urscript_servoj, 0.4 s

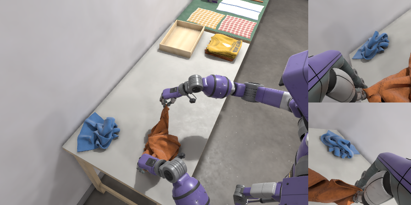R joints 66 34 -40 81 44 -55 10, 648 -184 153, 17 6 -98, 93 32 18, 0, tips 14 41 124, 22 52 126, 5 51 125, -12 47 122. L joints 49 26 -23 102 20 -73 23, 585 175 152, 17 -2 -98, -98 9 -18, 0, tips 14 -42 124, 22 -53 127, 5 -45 123, -13 -47 122. Torso joints 482. Base. Camera 384 504 1091, 27 -56 -78, -90 -43 0
servoj([1.1527, 0.5899, -0.7043, 1.4077, 0.7689, -0.9679, 0.1672]) # right
rq_move(255) # right
set_thumb([0.014, 0.041, 0.124]) # right
set_index([0.022, 0.052, 0.126]) # right
set_middle([0.005, 0.051, 0.125]) # right
set_ring([-0.012, 0.047, 0.122]) # right
servoj([0.8473, 0.4563, -0.4093, 1.7795, 0.3422, -1.2769, 0.3941]) # left
rq_move(255) # left
set_thumb([0.014, -0.042, 0.124]) # left
set_index([0.022, -0.053, 0.127]) # left
set_middle([0.005, -0.045, 0.123]) # left
set_ring([-0.013, -0.047, 0.122]) # left
set_torso([0.482])
set_base([0.000, 0.000, 0.0000])

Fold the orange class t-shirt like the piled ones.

servoj([1.1687, 0.6440, -0.6552, 1.4636, 0.8006, -0.9744, 0.1654]) # right
set_thumb([0.021, 0.085, 0.097]) # right
set_index([0.018, 0.023, 0.110]) # right
set_middle([0.005, 0.037, 0.118]) # right
set_ring([-0.012, 0.048, 0.122]) # right
servoj([0.9261, 0.4778, -0.3841, 1.7440, 0.4340, -1.2284, 0.3052]) # left
set_thumb([0.021, -0.085, 0.097]) # left
set_index([0.018, -0.021, 0.110]) # left
set_middle([0.005, -0.036, 0.118]) # left
set_ring([-0.013, -0.048, 0.122]) # left
